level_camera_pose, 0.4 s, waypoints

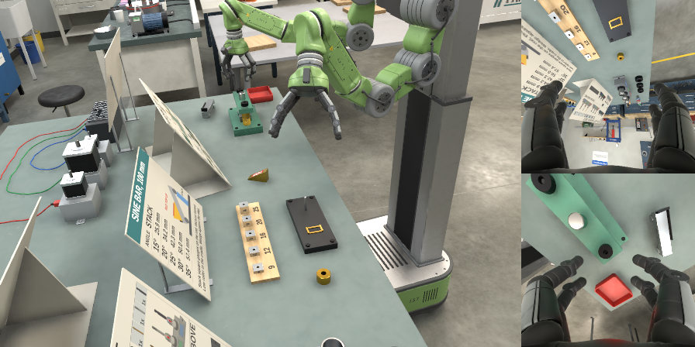R -133 568 1625, 0 100 1, -88 0 48, 70, tips 18 -43 147, 18 43 146, -18 43 146, -18 -43 146. L 65 452 875, -14 77 -63, 98 0 -22, 126, tips 18 74 147, 18 -74 147, -18 -74 147, -18 74 147. Base. Camera 737, -5 54 84, 100 8 0
R467642656500600501412500548070t500500500i500500500m500500500r500500500 L516613469486577437598500478126t500500500i500500500m500500500r500500500 B500500500

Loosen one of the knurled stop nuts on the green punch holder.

R467642656500600501412500548065t500504500i500495500m500495500r500505500 L517613469486577437598500478126
